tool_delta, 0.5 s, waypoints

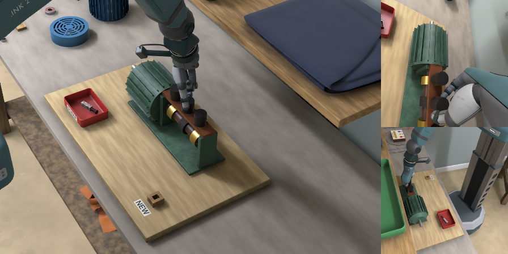R 24 961 1133, 11 91 -39, 19 37 91, 17, tips 15 24 124, 15 68 126, 6 43 74. Camera 1979, 2 68 74, 100 -3 0

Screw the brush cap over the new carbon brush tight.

R497500500505550567484t503525493i503477492m500500495
